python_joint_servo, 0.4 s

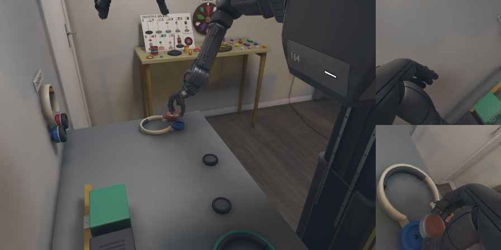R joints 58 86 -115 112 10 -55 128, 320 -489 77, 0 0 -100, 60 -80 0, 31, tips 12 17 104, 20 61 105, 5 61 105, -9 36 47, -18 35 43. L joints 142 13 -114 102 101 -68 84, 474 -30 528, 0 0 -100, -100 0 0, 81, tips 13 10 103, 18 -89 104, 3 -90 105, -11 -90 102, -24 -88 86. Torso joints 863. Base. Camera 495 452 587, -20 -84 -51, -97 23 0
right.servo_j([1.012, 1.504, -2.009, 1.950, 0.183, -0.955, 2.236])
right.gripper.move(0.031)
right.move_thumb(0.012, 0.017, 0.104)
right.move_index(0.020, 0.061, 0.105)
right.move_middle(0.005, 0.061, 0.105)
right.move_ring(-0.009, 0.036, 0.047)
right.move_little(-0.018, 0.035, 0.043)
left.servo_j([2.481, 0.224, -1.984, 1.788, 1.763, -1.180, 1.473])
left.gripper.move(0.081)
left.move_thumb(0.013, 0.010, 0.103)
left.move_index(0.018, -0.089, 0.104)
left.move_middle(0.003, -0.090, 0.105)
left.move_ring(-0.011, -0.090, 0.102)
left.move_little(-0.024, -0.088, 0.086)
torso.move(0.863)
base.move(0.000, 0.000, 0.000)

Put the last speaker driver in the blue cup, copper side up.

right.servo_j([0.989, 1.476, -2.019, 1.922, 0.157, -0.946, 2.276])
right.gripper.move(0.016)
right.move_thumb(0.013, 0.032, 0.101)
right.move_index(0.019, 0.053, 0.103)
right.move_middle(0.005, 0.054, 0.103)
